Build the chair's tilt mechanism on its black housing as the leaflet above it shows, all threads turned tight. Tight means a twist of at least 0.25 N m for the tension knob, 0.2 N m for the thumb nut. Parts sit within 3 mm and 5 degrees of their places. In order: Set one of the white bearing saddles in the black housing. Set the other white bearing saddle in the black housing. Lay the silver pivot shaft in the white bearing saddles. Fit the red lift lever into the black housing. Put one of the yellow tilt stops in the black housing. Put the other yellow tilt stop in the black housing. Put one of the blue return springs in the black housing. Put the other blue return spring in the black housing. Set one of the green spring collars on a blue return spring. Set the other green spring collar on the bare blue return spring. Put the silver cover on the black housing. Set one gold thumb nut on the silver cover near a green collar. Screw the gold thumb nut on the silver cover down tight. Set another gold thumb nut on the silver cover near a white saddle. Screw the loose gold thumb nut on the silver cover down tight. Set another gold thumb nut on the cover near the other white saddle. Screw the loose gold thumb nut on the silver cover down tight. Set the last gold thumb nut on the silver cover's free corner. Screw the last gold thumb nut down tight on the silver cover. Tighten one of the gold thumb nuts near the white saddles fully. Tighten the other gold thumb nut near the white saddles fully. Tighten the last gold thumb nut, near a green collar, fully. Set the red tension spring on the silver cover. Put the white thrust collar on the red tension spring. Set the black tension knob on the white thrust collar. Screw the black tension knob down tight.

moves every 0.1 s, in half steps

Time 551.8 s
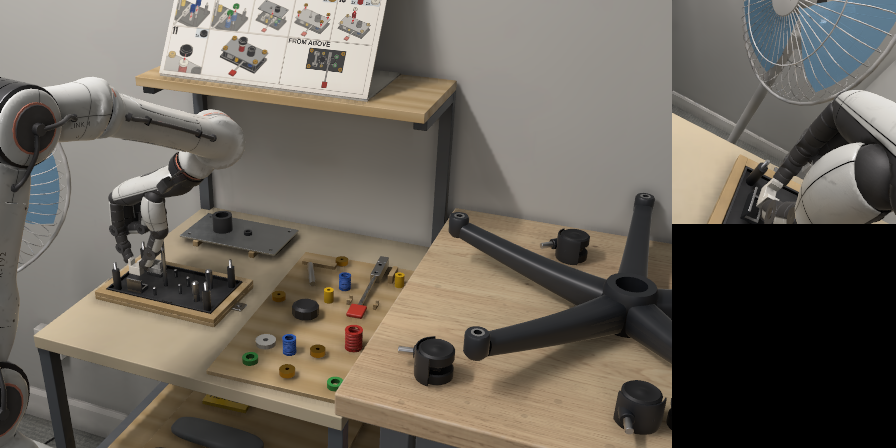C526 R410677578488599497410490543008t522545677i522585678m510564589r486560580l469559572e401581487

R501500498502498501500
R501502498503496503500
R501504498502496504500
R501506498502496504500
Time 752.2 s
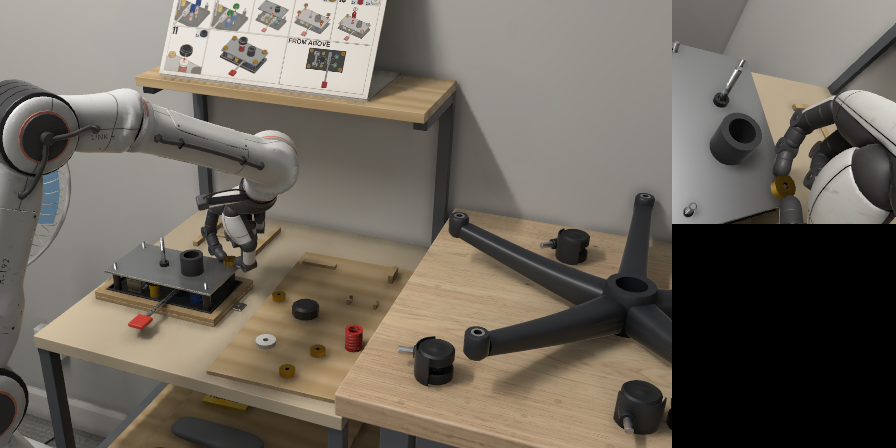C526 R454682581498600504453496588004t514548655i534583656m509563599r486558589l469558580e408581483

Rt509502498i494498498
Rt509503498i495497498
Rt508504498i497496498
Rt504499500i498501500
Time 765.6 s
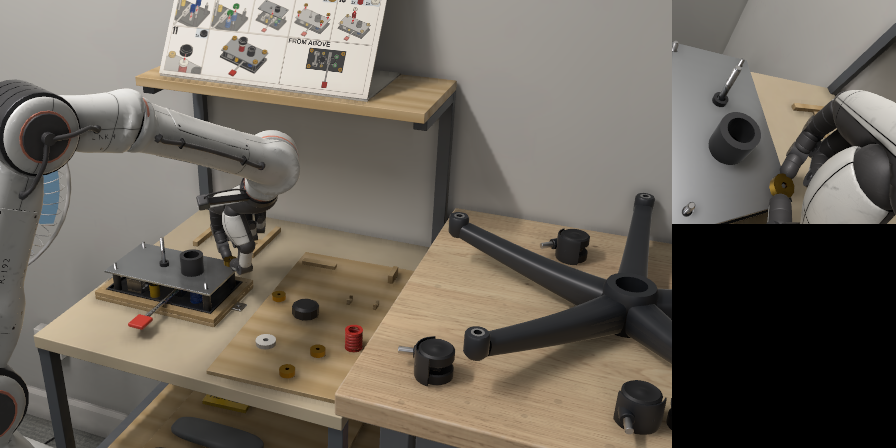C526 R454682581498600504453496588009t524544655i526585657m509563600r486558589l470557579e408581483

Rt503496499i499505499
Rt500496499
Rt494497500i504502500
Rt488501500i511498500
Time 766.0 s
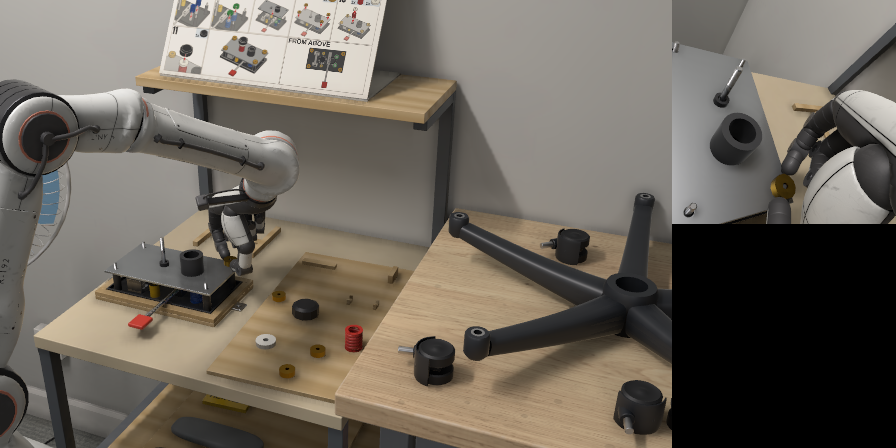C526 R454682581498600504453496588015t522540654i528590656m509563600r486558589l470557579e408581483

Rt485505500i514495500
Rt488507500i511493500
Rt495507500i504494500
Rt502507500i498493499
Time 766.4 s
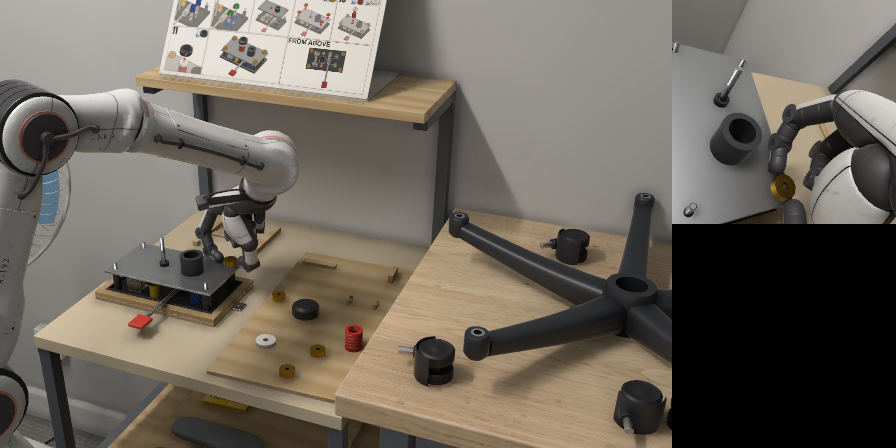C526 R454682581498600504453496588004t509548654i541582656m509563600r486558589l470557579e408581483

Rt505508499i495493498
Rt506505499
Ri496496498
Rt506503499i496497498
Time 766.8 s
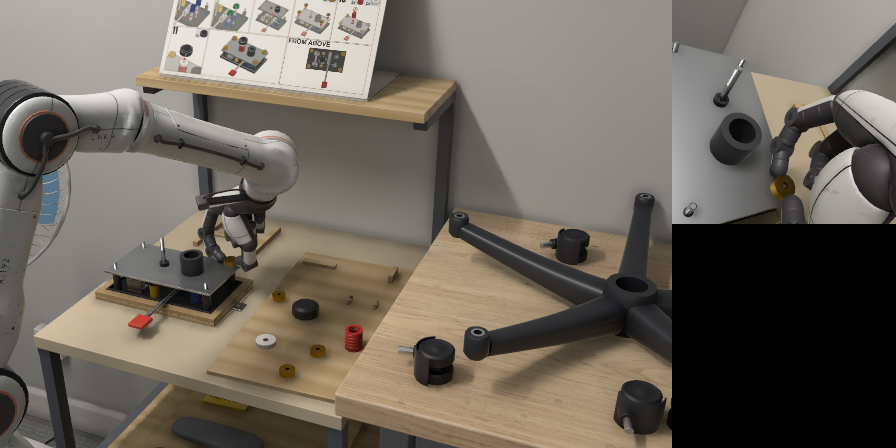C526 R454682581498600504453496588001t511550654i537581657m509563600r486558589l470557579e408581483

Rt507502498i495497497
Rt509502498i494498497
Rt510502498i494497497
Rt510503498i494497498
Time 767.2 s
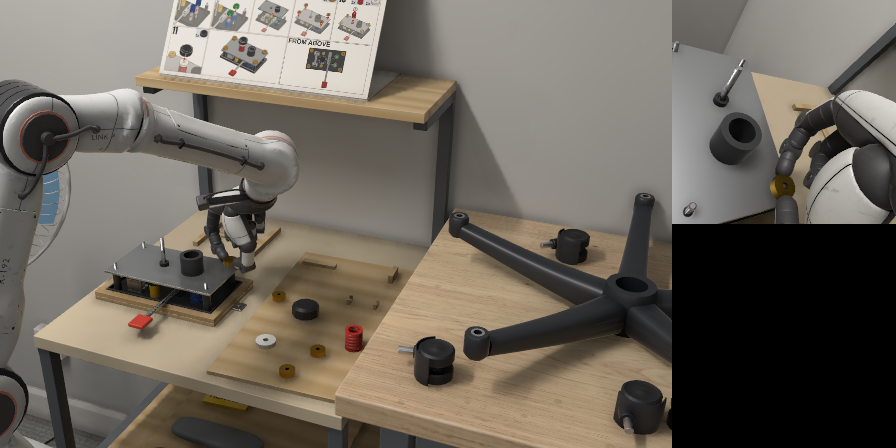C526 R454682581498600504453496588007t518545654i531584657m509563600r486558589l470557579e408581483

Rt509505498i494496498
Rt508506498
Rt504500500i498500500
Rt503497500i500503500
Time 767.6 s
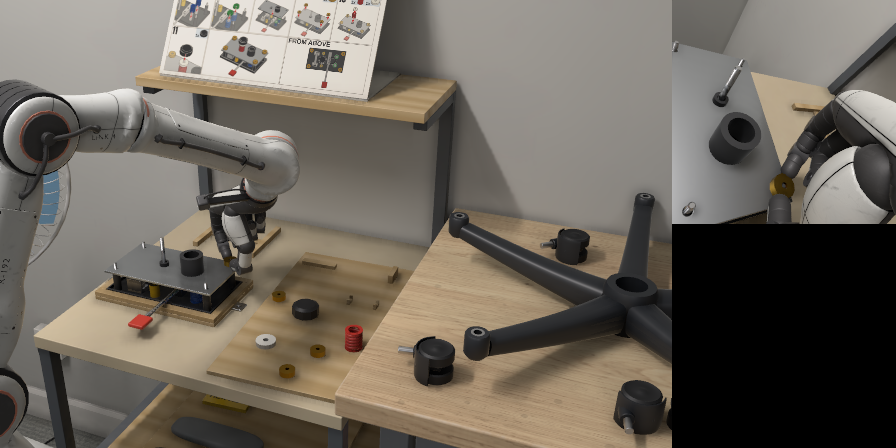C526 R454682581498600504453496588010t525543655i525587657m509563600r486558589l470557579e408581483

Rt502496499i500504499
Rt497497499i502503499
Rt490500500i508500500
Rt485504500i513496500
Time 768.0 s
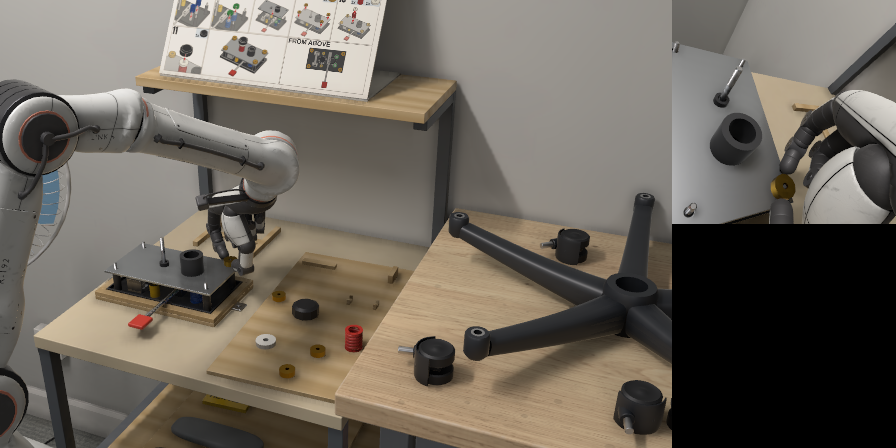C526 R454682581498600504453496588014t519541654i531589657m509563600r486558589l470557579e408581483

Rt486506500i513494500
Rt493506500i507494500
Rt500507499i500494499
Rt504508499i496493498
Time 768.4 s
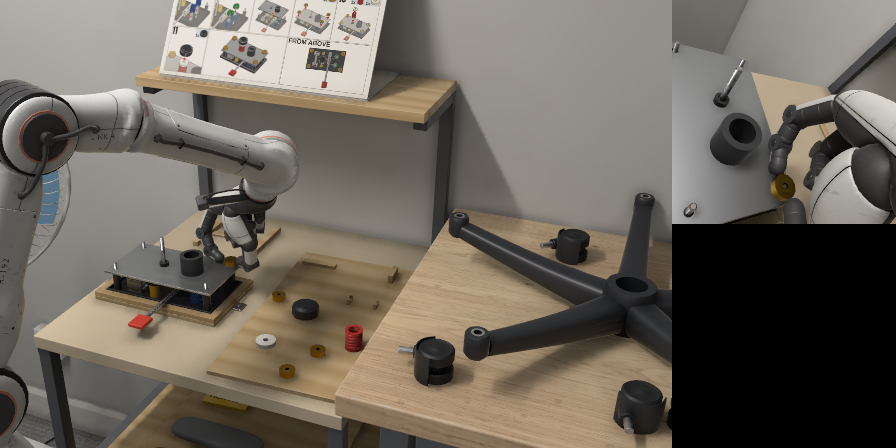C526 R454682581498600504453496588002t510549654i540581656m509563600r486558589l470557579e408581483

Rt505507499i496493498
Rt505504499i496495498
Rt506503499i496496498
Rt507502499i495497498
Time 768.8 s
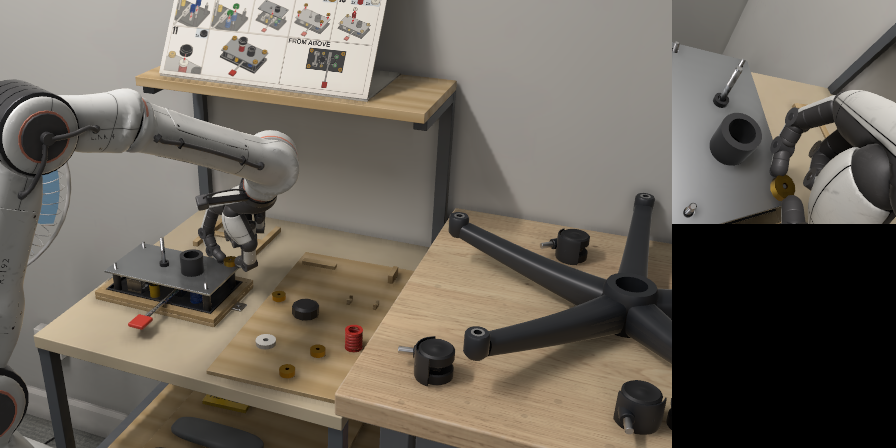C526 R454682581498600504453496588002t512549654i537581657m509563600r486558589l470557579e408581483

Rt508502498i494498497
Rt510502498i494498497
Rt510503498i493497498
Rt510504498i494496498
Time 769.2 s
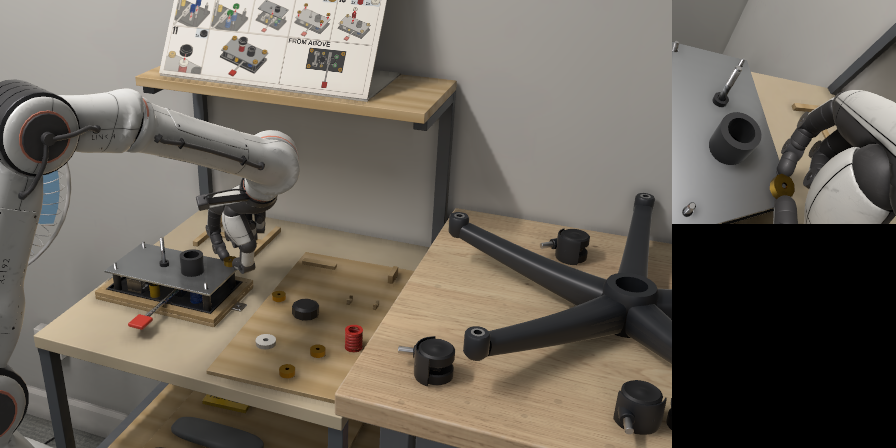C526 R454682581498600504453496588008t520545655i529585657m509563600r486558589l470557579e408581483

Rt509505498
hold
Rt503498500i499502500
Rt502496500i499504500
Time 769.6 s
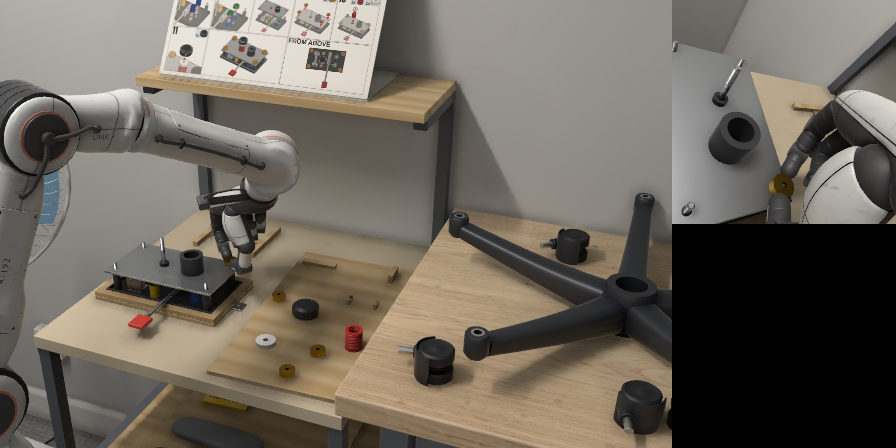C526 R454682581498600504453496588011t525543655i525587657m509563600r486558589l470557579e408581483

Rt499496500i500504500
Rt493498500i506502500
Rt487502500i512498500
Rt485505499i514494499
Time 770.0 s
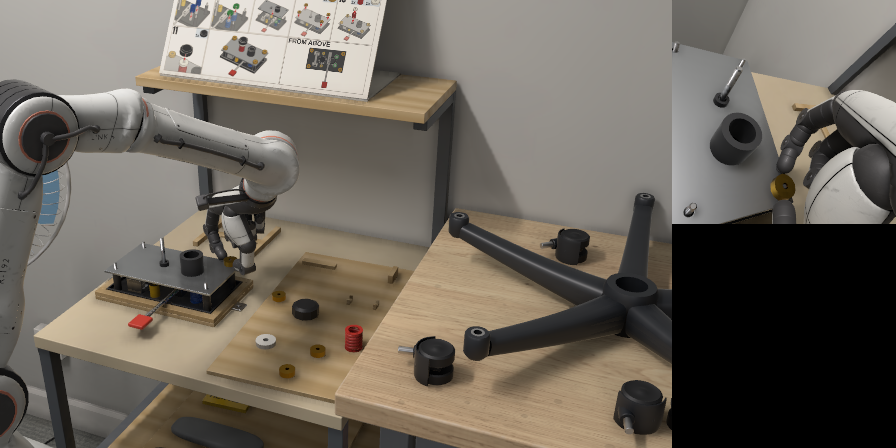C526 R454682581498600504453496588013t515542655i535589657m509563600r486558589l470557579e408581483

Rt489507499i509493499
Rt497507500i503494499
Rt503507500i497493499
Rt505507499i495493498
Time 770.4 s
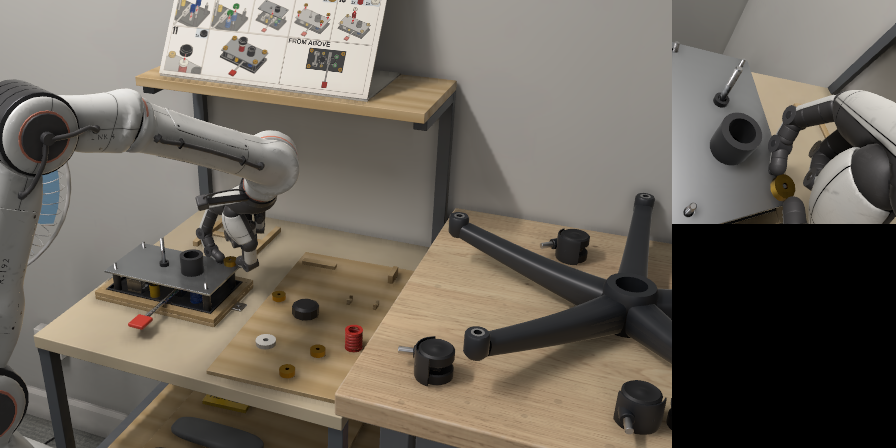C526 R454682581498600504453496588001t510549654i539581656m509563600r486558589l470557579e408581483

Rt506505499
Rt506504499i496496498
Rt507503499i496497498
Rt508503498i495497498
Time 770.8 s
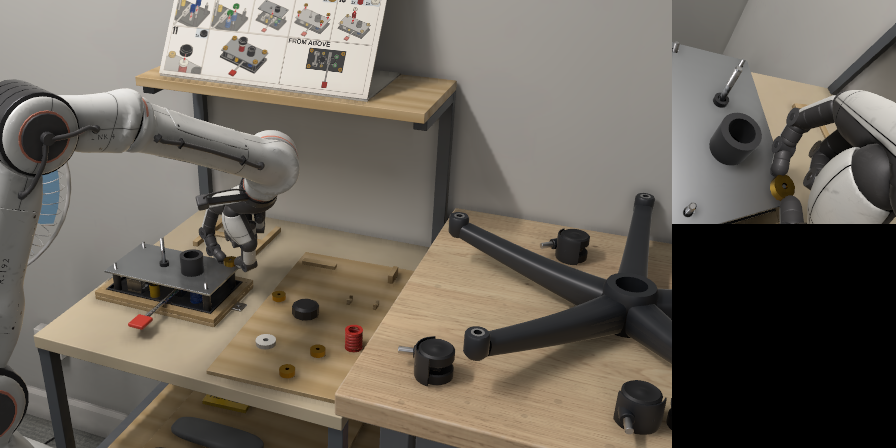C526 R454682581498600504453496588003t513548655i536582657m509563600r486558589l470557579e408581483

Rt509503497i494497497
Rt509503497i493497497
Rt509504497i493496497
Rt508505498i495495498
